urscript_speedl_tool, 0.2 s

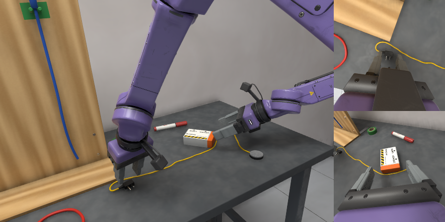R 150 356 694, -80 50 33, 38 0 93, 89. L -129 370 505, -24 92 30, 79 0 61, 41. Camera 417, -3 38 93, 100 8 0

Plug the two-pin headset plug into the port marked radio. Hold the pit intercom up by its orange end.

speedl(in_tool([-0.009, 0.000, 0.023, 0.00, 0.00, 0.00]), a=5) # right
rq_move(28) # right
speedl(in_tool([0.000, 0.000, 0.010, 0.00, 0.00, 0.00]), a=5) # left
rq_move(145) # left
